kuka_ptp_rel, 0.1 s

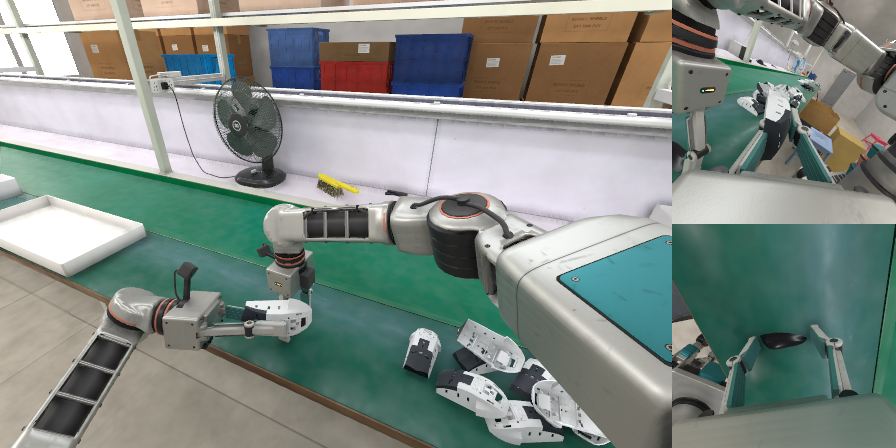R joints 95 10 -108 54 126 -89 24, 698 -125 16, 0 0 -100, 70 -71 0, 86. L joints 52 3 -29 59 -105 110 -102, 562 -70 162, -40 -92 -3, -89 38 26, 14. Torso joints 222. Camera 167 -31 582, 82 -30 -49, -35 -94 0

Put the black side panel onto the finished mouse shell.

R: GRIP(74.0)
L: GRIP(0.2)
